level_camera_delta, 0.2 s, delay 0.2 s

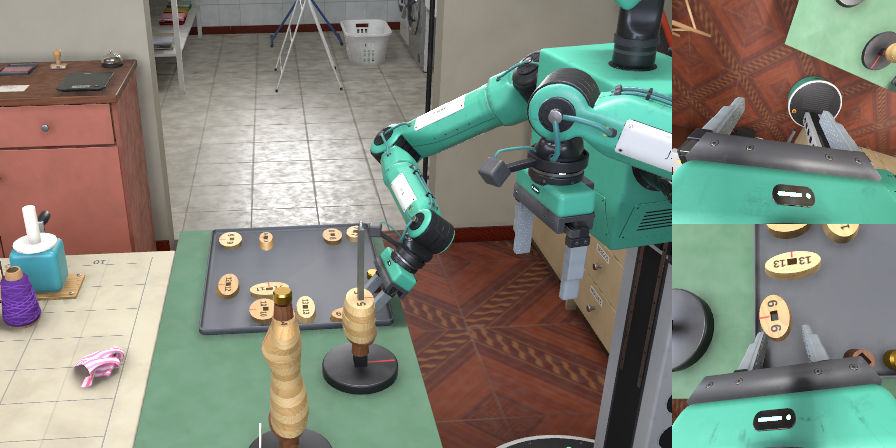R 51 871 1403, -63 77 -11, -17 0 99, 51. L 257 487 879, 0 100 0, -26 0 97, 110. Base. Camera 1714, 0 44 90, 100 1 0

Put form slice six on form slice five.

R465501494500500500500 L500500500500500500500 B500500500
